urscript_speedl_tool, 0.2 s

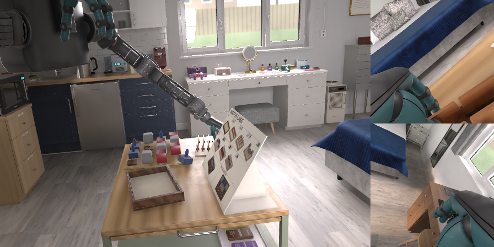R -192 -17 625, 0 100 0, 91 0 -41, 96, tips 15 -12 123, 21 106 124, 4 106 125, -13 107 122. L 143 551 1533, 4 100 -2, -99 4 9, 1, tips 15 -39 124, 24 -55 125, 6 -54 125, -10 -40 64. Base. Camera 590, -2 28 96, 100 7 0

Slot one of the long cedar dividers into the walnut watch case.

speedl(in_tool([0.000, 0.000, 0.000, 0.00, 0.00, 0.00]), a=5) # right
rq_move(0) # right
set_thumb([0.000, 0.000, 0.000]) # right
set_index([0.000, 0.000, 0.000]) # right
set_middle([0.000, 0.000, 0.000]) # right
set_ring([0.000, 0.000, 0.000]) # right
speedl(in_tool([0.000, 0.001, -0.033, 0.00, 0.00, 0.00]), a=5) # left
rq_move(255) # left
set_thumb([0.000, 0.003, 0.005]) # left
set_index([-0.001, 0.006, -0.002]) # left
set_middle([0.001, 0.007, 0.003]) # left
set_ring([0.000, 0.000, -0.012]) # left
set_base([0.000, 0.000, 0.00])
